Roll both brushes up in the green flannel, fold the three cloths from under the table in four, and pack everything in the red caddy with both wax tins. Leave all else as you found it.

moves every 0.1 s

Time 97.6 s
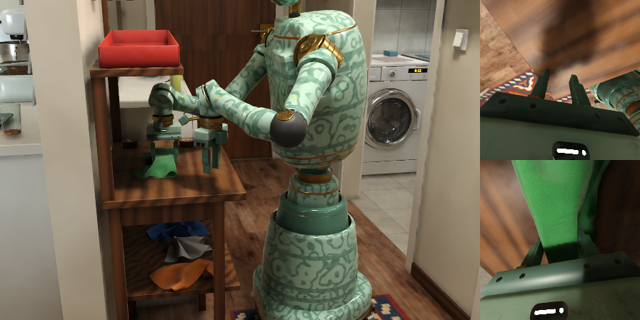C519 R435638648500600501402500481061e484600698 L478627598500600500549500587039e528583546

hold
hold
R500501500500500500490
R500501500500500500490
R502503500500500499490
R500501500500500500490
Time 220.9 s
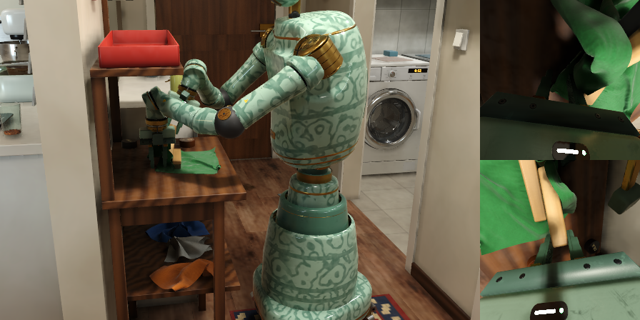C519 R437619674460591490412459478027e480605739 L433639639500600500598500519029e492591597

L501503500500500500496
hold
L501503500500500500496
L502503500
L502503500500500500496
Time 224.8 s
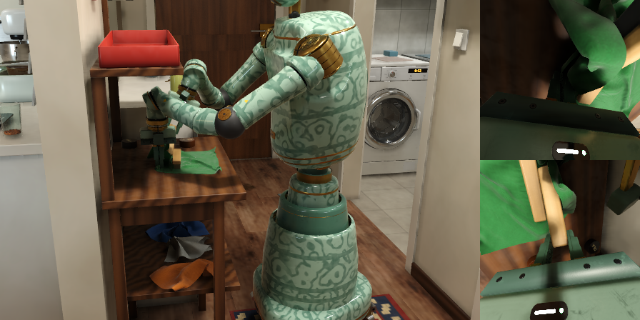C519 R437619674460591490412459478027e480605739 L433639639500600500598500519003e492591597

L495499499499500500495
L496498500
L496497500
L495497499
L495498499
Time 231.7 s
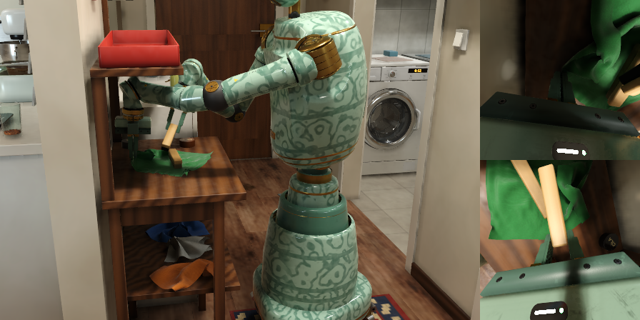C519 R438620680471592473405470500027e493615737 L412631639494600498598506519002e482575612

R502503509489507494500e512507501 L501502500
R501503509489508493500e513507499 L501503499
R500503510489508493500 L500503499
R501503510488508493500 L501503500
R501504510488508492500 L501503500
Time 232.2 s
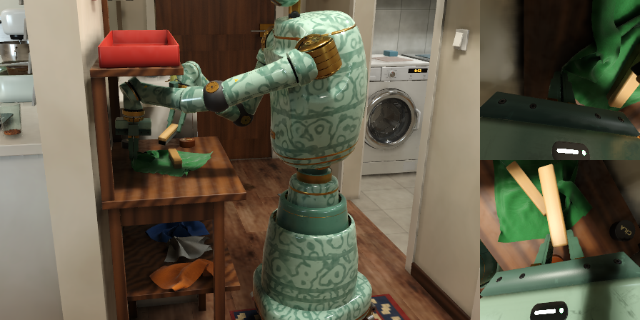C519 R438621685477587457403485520027e501619735 L412632639494600498598506519002e482576612

R500504510488508492500 L501503500501500499500
R499504510489509493500 L500504499
R499503510491511495500e513506486 L500503500
R499503510495514497500 L501503500
R500503510498516499500 L501503500
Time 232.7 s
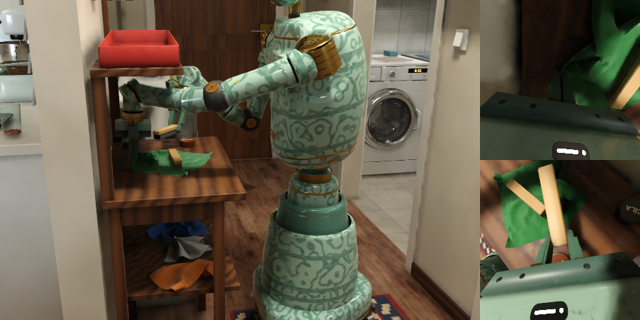C519 R438622690478581446407499537027e508622729 L412633639495600499598505519002e482576612

R500503509500517500500 L501503500500500499500
R499503509500517500500 L501503500
R499502509500517500500 L501503500500500499500
R499503509500517500500 L500504499
R499503508500517500500e512501488 L500503500500500499500
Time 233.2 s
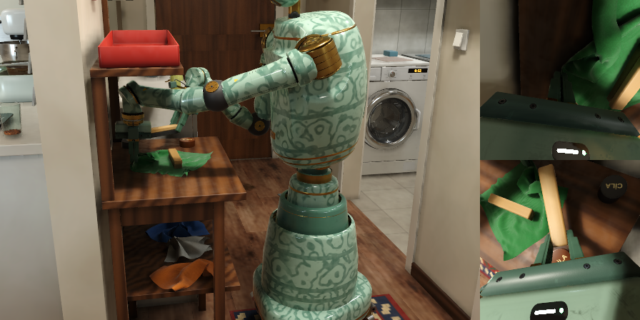C519 R437623695462581455424500565027e516624721 L412635639497600499598503519002e482575614

R499503509500516500500 L500503500
R499503509500516500500e510501494 L500502500
R499504509500515500500e509501499 L501503499
R499504509500515500500e508501503 L501503499500500499500
R499504509500514500500e507501505 L501503500
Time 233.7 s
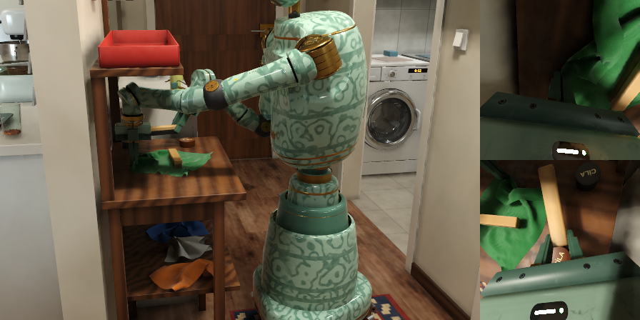C519 R437625700451581468446500584027e522624719 L413636639498600499598502519002e482575615

R499504509500514500500e506501505 L500502501
R499505509500513500500e506501501 L500503500500500499500
R499506510500512500500e506501501 L500503500
R498507510500512500500e505501504
R497511510500511500500e506501502 L501502500
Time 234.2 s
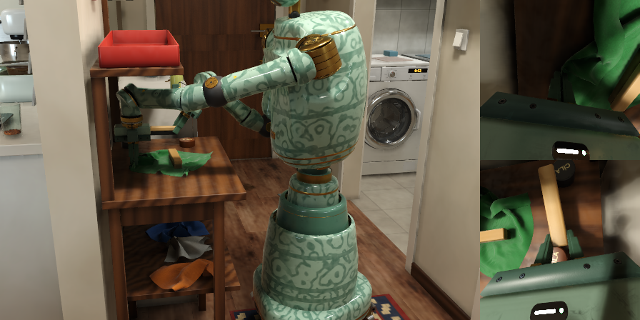C519 R436627705445581480467500594027e526625720 L413637639499600499598501519002e481573617

R497515510500510500500e508501503 L501502500
R497518510500508500500e508501505 L501503500501500499500
R497517510500507500500e507501503 L500502500
R498511506500505500500e504500499
hold
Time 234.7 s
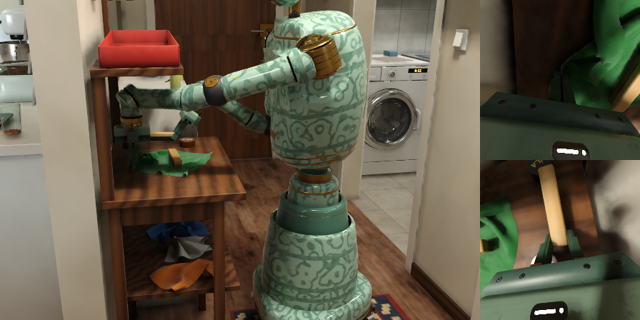C519 R434635709443581488481501598027e529625721 L413638639500600500598500519002e481573618

hold
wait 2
R500501500
R499502500
hold
R499502500
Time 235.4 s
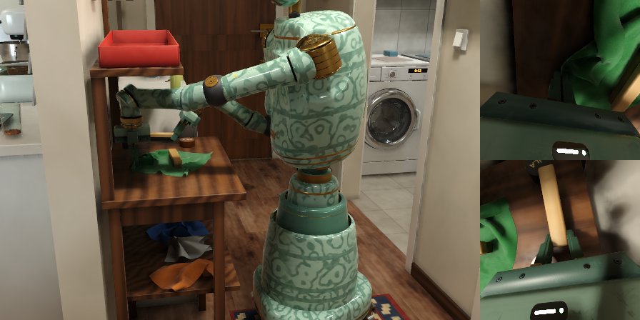C519 R434635709443581489481500598027e529625721 L413638639500600500598500519002e481572618

R499502500e498501505
R499503500e498501508
R499503501e499501506
R500503500e500500502
R500503500
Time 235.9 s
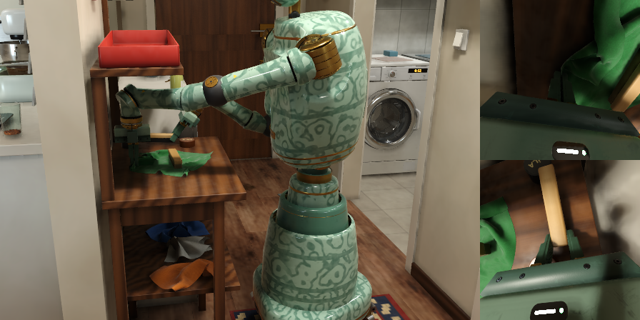C519 R433636709442581489481500598027e529625722 L413638639500600500598500519002e481573618

R500504500
R500504500
R500503500
R500503500
R500503500
